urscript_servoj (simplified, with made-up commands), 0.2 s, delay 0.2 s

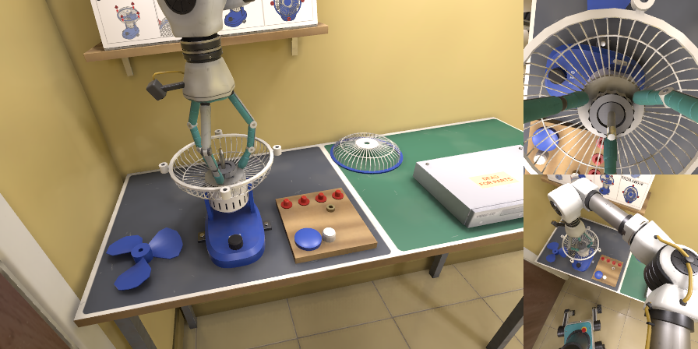R joints 80 32 -88 70 -98 83 -98, 620 -141 147, 0 0 -100, 72 -69 0, 55, tips 0 -34 199, 30 17 200, -30 17 200. Torso joints 420. Base. Camera 182 62 454, 69 -45 -57, -59 -80 -8
servoj([1.3939, 0.5643, -1.5384, 1.2228, -1.7054, 1.4541, -1.7166])
rq_move(175)
set_thumb([0.000, -0.034, 0.199])
set_index([0.030, 0.017, 0.200])
set_middle([-0.030, 0.017, 0.200])
set_torso([0.420])
set_base([0.000, 0.000, 0.0000])

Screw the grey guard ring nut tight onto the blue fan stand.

servoj([1.4073, 0.5647, -1.5625, 1.2187, -1.6827, 1.4422, -2.8128])
rq_move(189)
set_thumb([0.000, -0.029, 0.200])
set_index([0.026, 0.015, 0.200])
set_middle([-0.025, 0.015, 0.200])
